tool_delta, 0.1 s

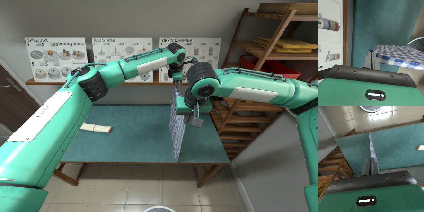R 113 353 301, 1 98 18, -100 1 0, 2. L 112 361 582, 18 95 25, -3 26 -96, 2. Base. Head 0 42. Camera 1598, 0 67 74, 100 0 0

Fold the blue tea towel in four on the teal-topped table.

R503514512500500500499 L483502509501500500498 B500500500
